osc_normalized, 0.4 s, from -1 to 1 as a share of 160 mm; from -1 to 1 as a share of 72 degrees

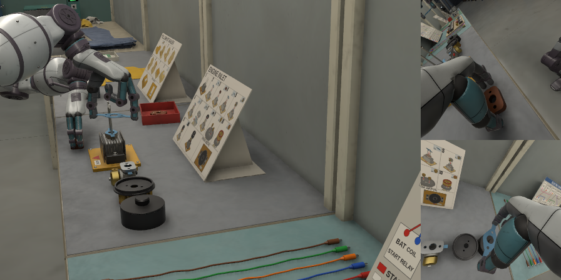R 561 -440 254, 0 0 -100, 85 -53 0, 63, tips 21 1 153, 21 113 155, 9 56 78. L 492 100 30, 0 -1 -100, 11 99 -1, 81, tips 22 -6 153, 34 -108 155, 9 -109 154. Base. Camera 382 -1827 628, 28 91 -31, 95 -31 -3

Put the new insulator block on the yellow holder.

[0.000, 0.000, 0.000, 0.000, 0.000, 0.000, 0.20, 0.000, 0.000, 0.000, 0.000, 0.000, 0.000, 0.000, 0.000, 0.000, 0.001, -0.001, -0.033, 0.000, 0.000, 0.000, -0.22, 0.001, -0.012, 0.000, 0.000, 0.012, 0.000, 0.000, 0.015, 0.000, 0.000, 0.000, 0.000]
